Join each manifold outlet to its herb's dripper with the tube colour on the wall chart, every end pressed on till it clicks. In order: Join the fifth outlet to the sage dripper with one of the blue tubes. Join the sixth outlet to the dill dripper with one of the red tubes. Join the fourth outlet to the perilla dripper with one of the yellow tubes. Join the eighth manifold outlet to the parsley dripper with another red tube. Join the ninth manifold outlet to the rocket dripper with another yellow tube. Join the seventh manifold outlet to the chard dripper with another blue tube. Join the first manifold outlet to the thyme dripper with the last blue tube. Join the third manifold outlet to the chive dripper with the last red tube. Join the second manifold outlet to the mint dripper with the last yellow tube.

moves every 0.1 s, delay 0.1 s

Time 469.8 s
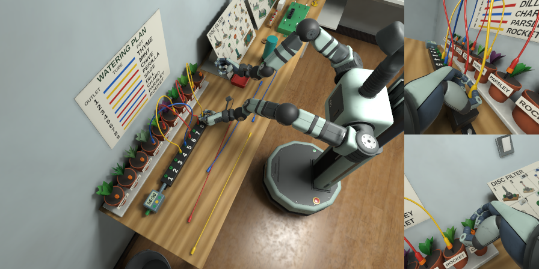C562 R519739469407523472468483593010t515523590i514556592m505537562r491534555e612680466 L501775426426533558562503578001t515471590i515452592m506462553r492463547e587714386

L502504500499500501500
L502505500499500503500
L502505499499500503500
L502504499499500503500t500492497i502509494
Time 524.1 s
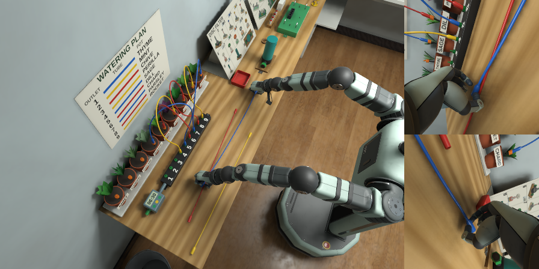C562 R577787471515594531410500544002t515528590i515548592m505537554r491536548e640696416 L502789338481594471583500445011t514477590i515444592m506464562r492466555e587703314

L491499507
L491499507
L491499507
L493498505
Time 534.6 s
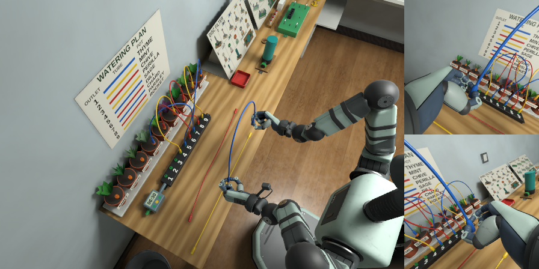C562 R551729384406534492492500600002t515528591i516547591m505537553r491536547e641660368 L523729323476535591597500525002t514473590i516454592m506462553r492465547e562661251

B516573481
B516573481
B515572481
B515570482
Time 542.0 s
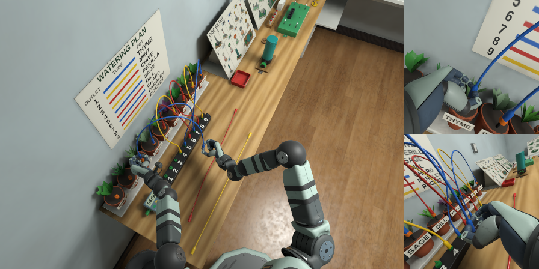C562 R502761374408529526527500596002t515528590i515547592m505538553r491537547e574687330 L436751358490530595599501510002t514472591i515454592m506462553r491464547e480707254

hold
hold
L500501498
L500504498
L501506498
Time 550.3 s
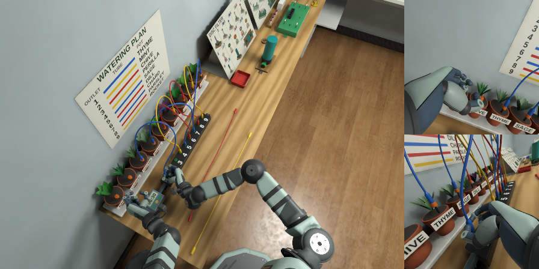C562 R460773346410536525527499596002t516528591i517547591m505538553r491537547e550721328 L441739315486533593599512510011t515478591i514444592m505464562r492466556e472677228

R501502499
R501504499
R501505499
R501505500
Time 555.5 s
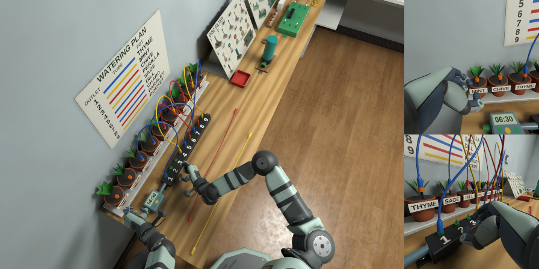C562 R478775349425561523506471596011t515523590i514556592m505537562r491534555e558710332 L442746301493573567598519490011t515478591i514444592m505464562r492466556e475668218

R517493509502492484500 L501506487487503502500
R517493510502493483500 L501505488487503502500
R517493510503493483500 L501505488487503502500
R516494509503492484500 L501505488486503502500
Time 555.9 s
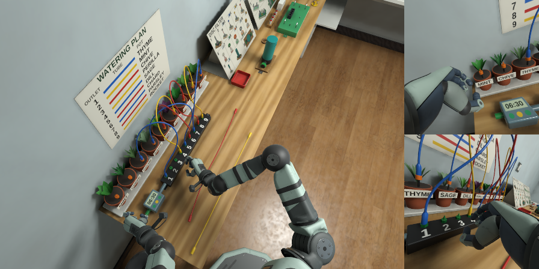C562 R486773354439577518489469594011t515523590i514556592m505537562r491534555e565698331 L442749295493585553596519482011t515478591i514444592m505464562r492466556e477665217

R515494507503492484500 L501506488486503502500
R513493505503492484500 L501506488487503502500
R512493502503491485500 L501506487487503502500
R510493499504490485500 L501506487487503502500
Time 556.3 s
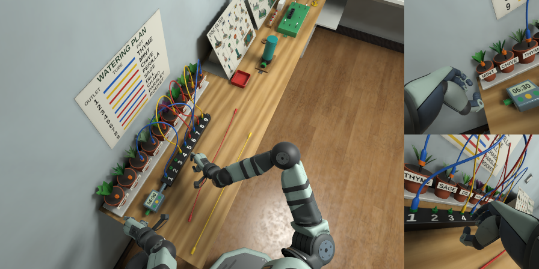C562 R492771357456589516470469590011t515523590i514556592m505537562r491534555e570690330 L442752290493593536595518474011t515478591i514444592m505464562r492466556e480664217

R508493497504489486500 L501506488487503502500
R507493495504489486500 L501506488487503502500
R507493494504489486500 L501506488486503502500
R506493493505489486500 L500506487486503502500
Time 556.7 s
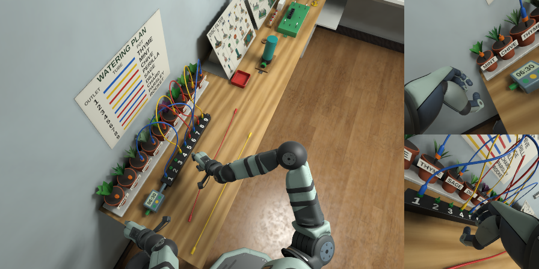C562 R496769356473595515451472582011t515523590i514556592m505537562r491534555e573684327 L442755284491598518593514466011t515478591i514444592m505464562r492466556e482663219

R506493493505489486500 L500506487487503502500
R506494493505489486500 L501506488487503502500
R506494494504489487500 L501507488487503502500
R507494494504489487500 L501507488487503502500
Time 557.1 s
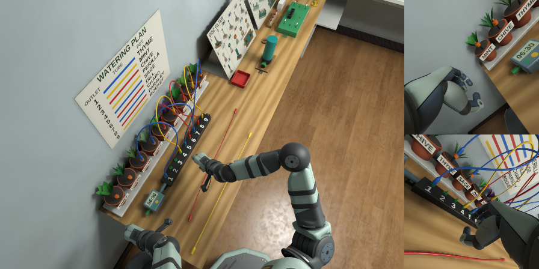C562 R499766353490598519433479571011t515523590i514556592m505537562r491534555e573679324 L442757279489599499591510460011t515478591i514444592m505464562r492466556e485663222

R507493493504489486500 L501507488487503502500
R506493493504489486500 L501506488488503502500
R506494493504489487500 L501506489489503501500
R506495494504490488500 L501505490490502501500
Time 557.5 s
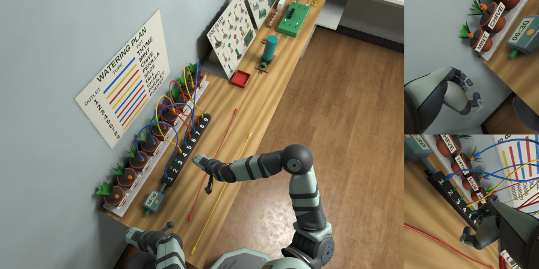C562 R502764351505597524420490559011t515523590i514556592m505537562r491534555e573675320 L442760274486597481589504454011t515478591i514444592m505464562r492466556e488664226

R505495494503492490500 L501504492492502501500
R504496496503494492500 L501503494494501501500
R503497497502496495500 L501502496496501501500
R501498498501498497500
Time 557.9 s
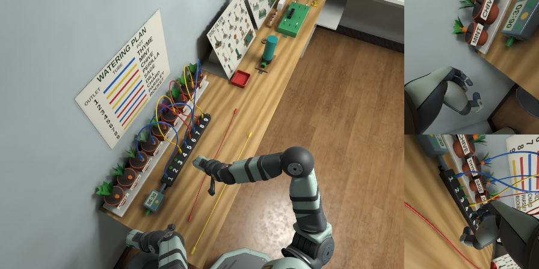C562 R504762350515594530413499549011t515523590i514556592m505537562r491534555e572672317 L443762270484594471588500452011t515478591i514444592m505464562r492466556e490665229

hold
L500499498500500500500
hold
hold
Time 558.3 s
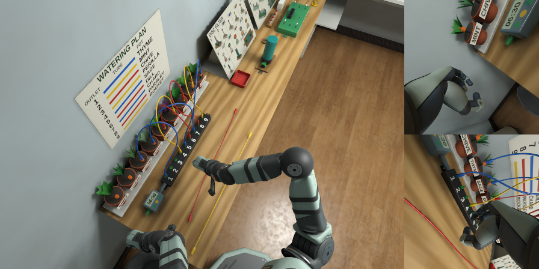C562 R504762350517594530412500548011t515523590i514556592m505537562r491534555e571671316 L442762270484594470587500451011t515478591i514444592m505464562r492466556e490665229

R501500499 B499495501
B498486504
B497475507
B496465509
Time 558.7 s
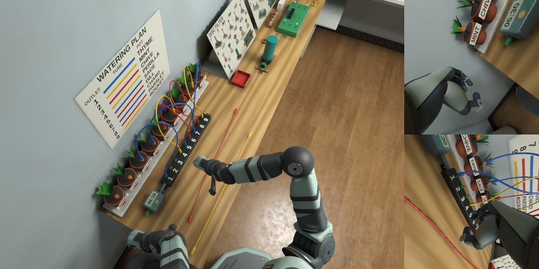C562 R505762351517594531412500547011t515523590i514556592m505537562r491534555e573671317 L444762271484594471588500452011t515478591i514444592m505464562r492466556e492665230

B495457511
B494449513
B494443515
B493438516
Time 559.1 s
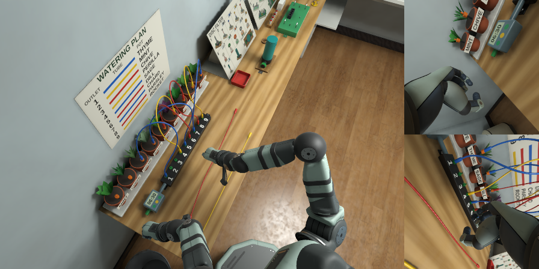C562 R516762361515594531410500544011t515523590i514556592m505537562r491534555e583671328 L458762279485594470589500455011t515478591i514444592m505464562r492466556e505665239

B493435517
B492433517
B493434517
B493435517
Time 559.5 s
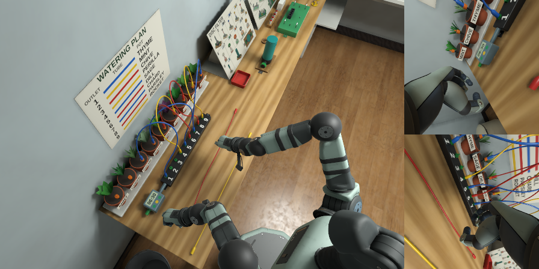C562 R531762376514594532408500540011t515523590i514556592m505537562r491534555e598671346 L476762291486594469591500460011t515478591i514444592m505464562r492466556e525665253

B493439516
B493444514
L500500498 B494451513
B495459511
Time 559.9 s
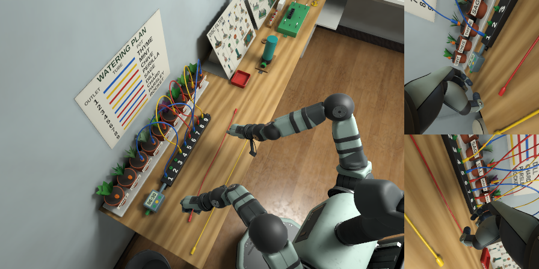C562 R543762390512594532407500536011t515523590i514556592m505537562r491534555e613671364 L493762303488594468593500464011t515478591i514444592m505464562r492466556e543665267

B496467508
B498477506
B499488503
hold
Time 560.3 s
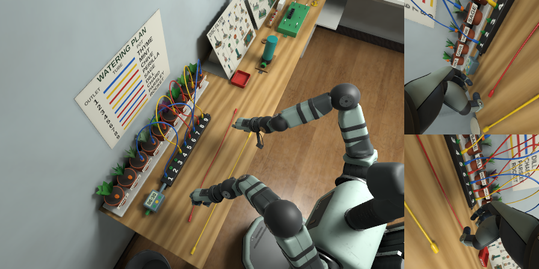C562 R549762397511594532406500534011t515523590i514556592m505537562r491534555e620671374 L501762309488594468594500466011t515478591i514444592m505464562r492466556e553665275

hold
hold
hold
hold
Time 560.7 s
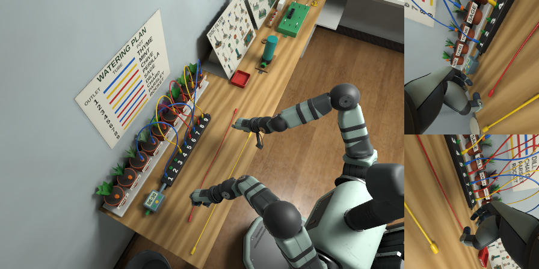C562 R549762397512594533406500534011t515523590i514556592m505537562r491534555e620671374 L500762308489594468594500466011t515478591i514444592m505464562r492466556e554665276

hold
hold
hold
R500502505 L499502497
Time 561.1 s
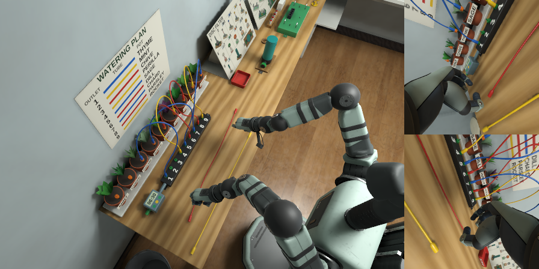C562 R549762397511594532406500534011t515523590i514556592m505537562r491534555e621671374 L501762309488594468594500466011t515478591i514444592m505464562r492466556e554665276

R500505513 L497506496
R499509524 L494510494
R499512532 L492513492
R498516539 L490516490
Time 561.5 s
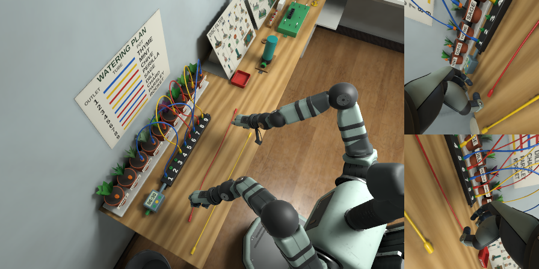C562 R549765404512594532406500534011t515523590i514556592m505537562r491534555e621674377 L499765307488594468594500466011t515478591i514444592m505464562r492466556e552666276

R498518544 L488518488
R498519547 L487519487
R498518547 L488520487500499500500
R498516542 L489518489
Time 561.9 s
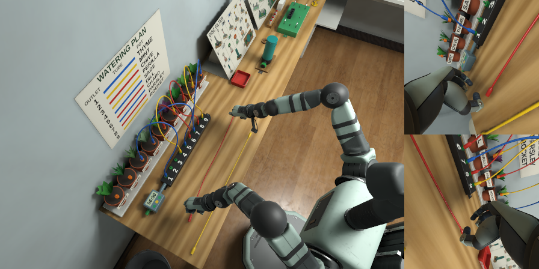C562 R548773423512594532406500534011t515523590i514556592m505537562r491534555e620682384 L494773303489594468594500466011t515478591i514444592m505464562r492466556e546670277

R499513536 L491514491
R499510526 L493510493
R500506517 L496507494
R500503508 L498503496
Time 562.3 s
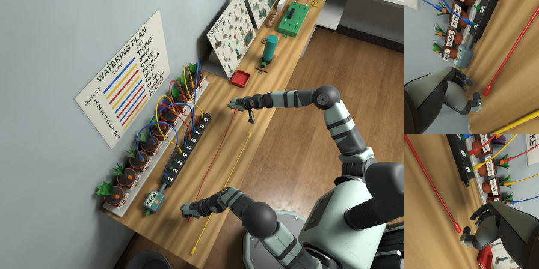C562 R547779437512594532406500534011t515523590i514556592m505537562r491534555e617691388 L490779300489594468594500467011t515478591i514444592m505464562r492466556e541674277

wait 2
R501498499
hold
L500500499
hold
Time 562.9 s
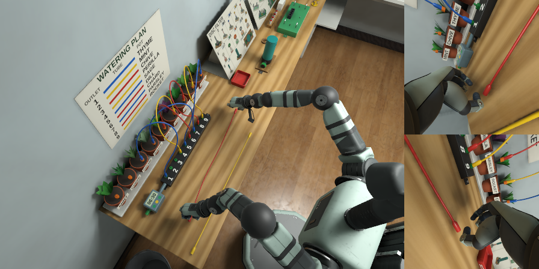C562 R547779439512594532406500534011t515523590i514556592m505537562r491534555e617693389 L489780299489594468594500467011t515478591i514444592m505464562r492466556e541675277

L500500499
L500500499
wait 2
R501504500 L500504499
R501510501500501500500 L500510499500499500500
R502515502 L500514499500498500500
R502516502499501500500 L500515499500497501500
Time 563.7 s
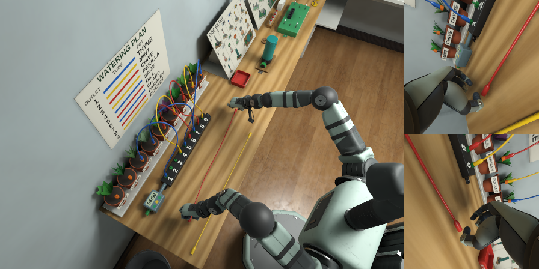C562 R547781439512594532406500534011t515523590i514556592m505537562r491534555e617694389 L489782299489594468594500467011t515478591i514444592m505464562r492466556e540677278

R502514501 L500513498
R502511500500501501500 L501511498
R501509499 L500509498
R501508498t500501500i500498500 L500508499t500498500i501502500
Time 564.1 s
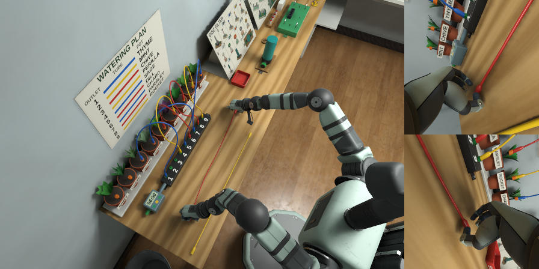C562 R547788440512594531407500536011t515523590i514556592m505537562r491534555e615698391 L489787299489594468595501470011t515478591i514444592m505464562r492466556e538681281

R500505499t500505500i501495500 L500505500t500495500i501505500
R500502499i501495500 L501503499i501505500
Ri501495500 Li500505500
R501501498i501495500 L501501498i500505500
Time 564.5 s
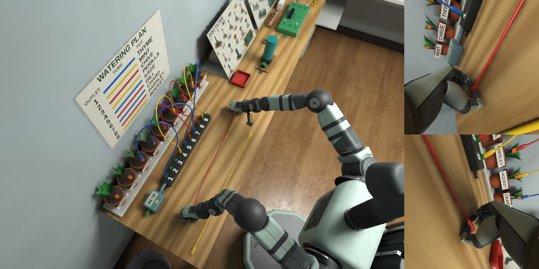C562 R547790440512594532407499536005t515527590i515552592m505537562r491534555e615700391 L489790299489594468595501470006t515474591i515448592m505464563r492466556e537683282

Rt500501500i500495500 Lt500499500i500505500
Rt500498499i500499499 Li500501500
Rt500502498i500496498m500500499r500500499 L501501499t500499498i500503498m500500499r500500499
Rt501507496i501493496m500500497r500500497 Lt500495497i501506497m500500497r500500497
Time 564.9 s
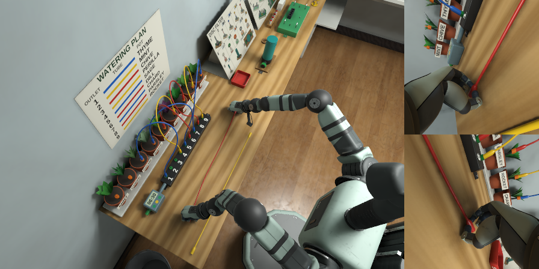C562 R547790440511594532407499536003t515527591i515549592m505537562r491534555e615700391 L489790299489594468595501470003t515473591i515451592m505464563r492466556e537683282

Rt501508496 Lt501492496i502508496
Rt501509496i502492496m500500497r500500498 Lm500500497r500500498
Rm500500497r500500498 Lt501491497i501509496m500500497r500500498
Rt501508497r500500498 Li501509496r500500498
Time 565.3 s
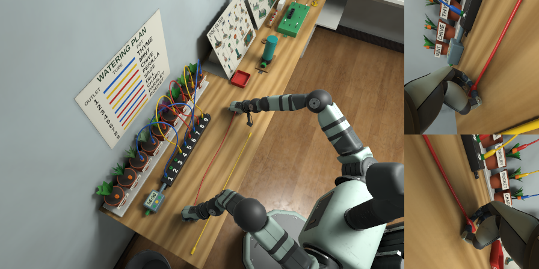C562 R547790440512594532407500536001t515528589i516548591m505537559r491534552e615700391 L489790299489594468595501470001t515472589i516452591m505463559r492466553e537683282

Rm500500497r500500498 Lm500500497r500500498
R500499499 L500500499r500500498
R500494499i500491496m500500498r500501498 L500496500
R500488499 L501490500t501492496m500500498r500499498
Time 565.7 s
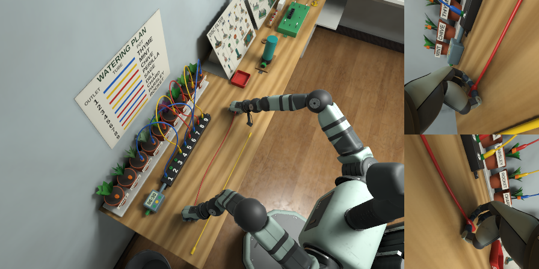C562 R547790440512594532407500536001t515529589i517548591m505537555r491534550e615700391 L489790299489594468595501470001t515471590i517452591m505463556r492466550e537683282

R500483498t501505498i500494497m500501498r500501498 L501486499t501493497i500508496m500500498
R501482498499500501500t501503499i500497498r500501498 L501484498501500500500t501497498i500505497r500499498
R501483498497500504500e511496504 L500485498504500500500t501498499i500504498m500499499
R501484499495501507500 L500486499507500501500r500499499
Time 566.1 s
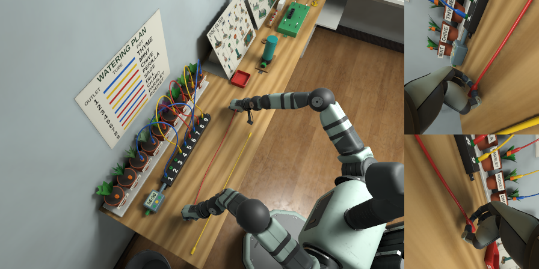C562 R547785440511594531407500536002t515528590i516548592m505538553r491535548e616696390 L489785299489594468595501469001t515472590i516453592m505463554r492465548e539679280

R502483499493502510500t500503499 L501485499510500501500
R502480499491502513500 L501483499512500502500t500496499
R502478498489502514500 L500481498515500502500
R502478497489502514500 L501480497516500502500
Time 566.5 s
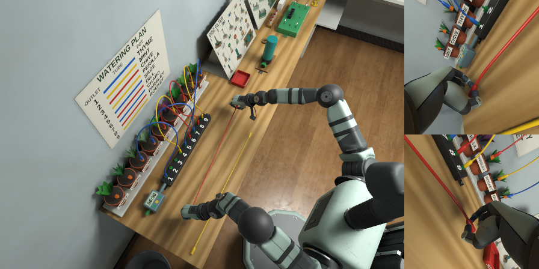C562 R547778440499598521408491538002t515528590i515548591m505538553r491536547e625695394 L489779299488597481595506470002t515472590i516453592m505462553r492464547e539674272

R502478497489503514500 L501479498517500502500
R502478496489504514500 L501480498517500501500
R502479494489504514500 L501480499516499501500
R502478494489505514500 L501480499516498501500
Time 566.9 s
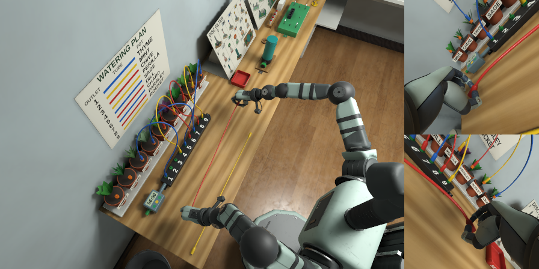C562 R547770438480598506413479545002t515528590i515548591m505538553r491536547e636695397 L489771300485599504595515473002t515472590i516453592m505462553r492464547e538668258

R502479493489506514500 L502479499517498501500
R502479493489506514500 L502480499517498501500
R503480492489506513500 L501480499516498501500
R502480491489506513500 L501480500516498500500
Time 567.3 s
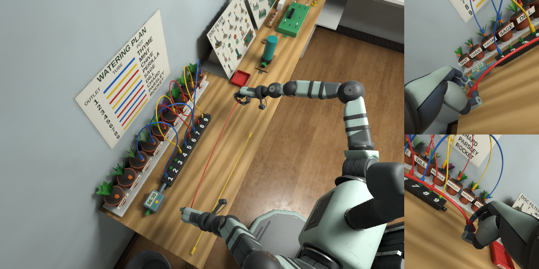C562 R547761435461592493422471556002t515528590i515548591m505538553r491536547e646697398 L490763301483595526595523480002t515472590i516453592m505462553r492464547e538666245

R502482488489507512500 L502481501516498499500e497505470
R502483484489508511500 L504483502516497499500e498506474
R502482483489509511500 L504483502516496499500e499505479
R502483483489509511500 L505483503516496498500
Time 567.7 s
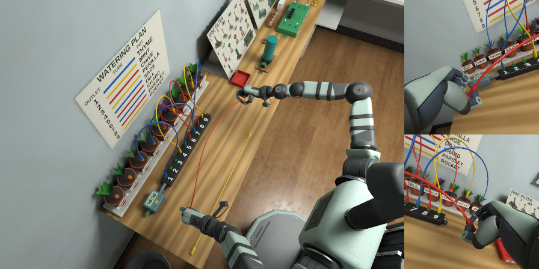C562 R547753431444581484434468568002t515528590i515548591m505538553r491536547e654699399 L490755302482587547596526489002t515472590i516453592m505462553r492464547e538667233

R502483483489509511500 L504483504516496498500
R502485482489509511500 L505484504516496497500
R501484482489509511500 L504484503515496497500
R501484481488509511500 L505484504515496498500
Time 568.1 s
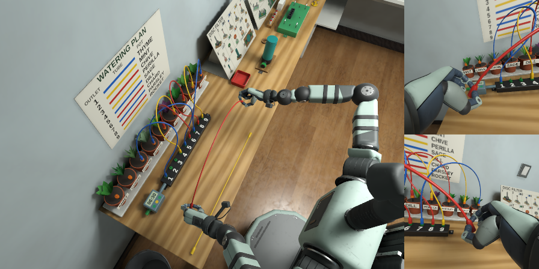C562 R548746424430568481449471581002t515528590i515548591m505538553r491536547e661701399 L492747304481574564597524501002t515472590i516453592m505462553r492464547e538669226

R500484476488509510500 L507484506516496498500
R498485470489509510500e500500500 L509484509516496497500
R495485460489510509500e491492499 L513483514515496496500
R493486453488511507500e481483498 L518484520515496495500
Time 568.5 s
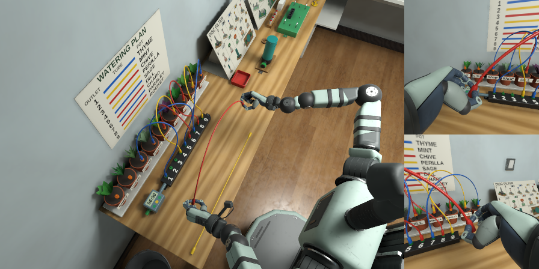C562 R547739414418554481465478591002t515528590i515548591m505538553r491536547e664701398 L494740308479559578598519511002t515472590i516453592m505462553r492464547e539669223

R492486452489511507500i501495498e469472494 L521484524514496494500
R493488453489511507500t500504499e459465489 L521485523513497494500
R494488458490510506500e453461482 L518487520512497495500t502496499
R494488462491508505500 L515488516510497495500
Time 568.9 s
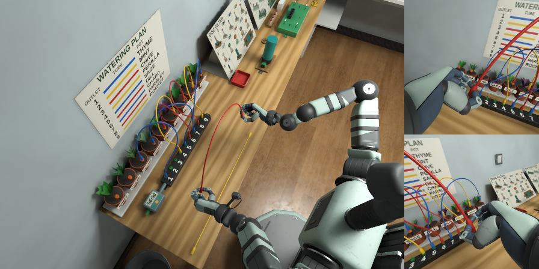C562 R543734395410542487482491598002t515528590i516548592m505538553r491536547e653691396 L502734317479545587598508519002t515472590i516453592m505462553r492464547e545661238

R495491471493507504500t501505498i501495497 L512491513508497496500
R497494479495505503500t501506497i501494496 L509493509506498498500
R499496489498503502500t501505498i501495497 L505496505
R500498496499502501500t500503499i500496498
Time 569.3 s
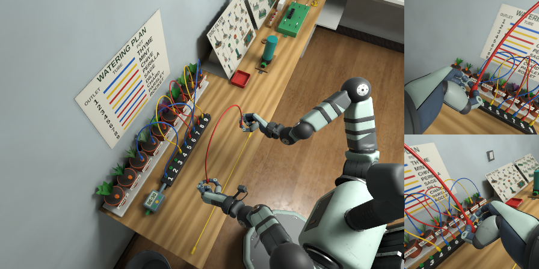C562 R541729383407535492491499600002t515528590i516548591m505538553r491536547e636678386 L507730323477535591597501524002t516472591i516453592m505462553r492464547e553657251

Ri501496498
hold
hold
hold
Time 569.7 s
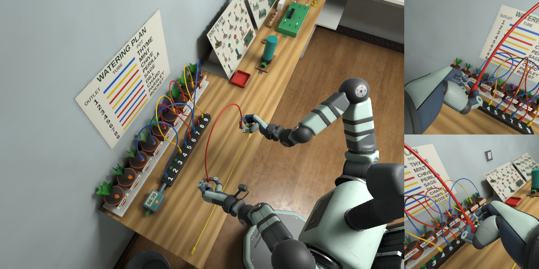C562 R541729382406534493493500600002t515528590i516548591m505538553r491536547e633676384 L507729324477534591597501524002t516472591i516453592m505462553r492464547e554657252

hold
L502499499
hold
hold
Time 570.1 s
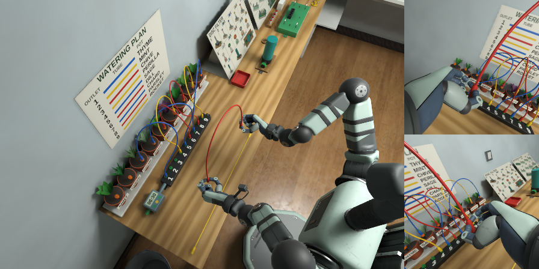C562 R541729382406534493493500600002t515528590i516548592m505538553r491536547e633676384 L507729324477534591597501524002t516472591i516453592m505462553r492464547e554657252

hold
B501503499
B503511496
B505523491
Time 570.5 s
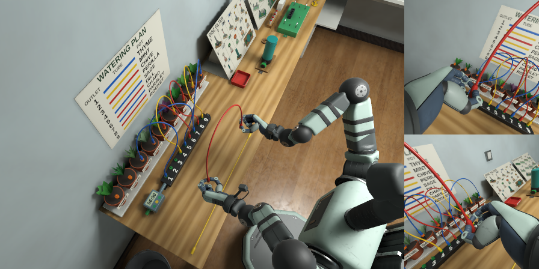C562 R541729382406534493493500600002t515528590i516548592m505538553r491536547e633676384 L507729324477534591597501524002t516472591i516453592m505462553r492464547e554657252

L498500497501500499500 B508536487
B511548483
B514556480
L499500498 B515561478
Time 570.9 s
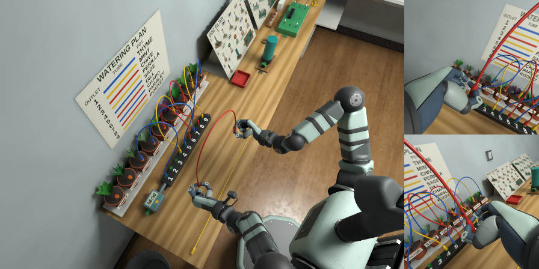C562 R533729375406534497497500600002t515528590i516548592m505538553r491536547e626676375 L497729318481534592598500520002t516472591i516453592m505462553r492464547e542657245

B516563477
B515561478
B514557479
B512549482
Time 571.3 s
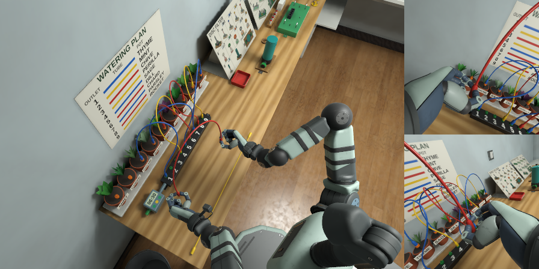C562 R518729364406534503503500600002t515528590i516548592m505538553r491536547e612676358 L479729310488534593599500513002t516472591i516453592m505462553r492464547e520657234

B509539486
B506527490
B503514495
hold
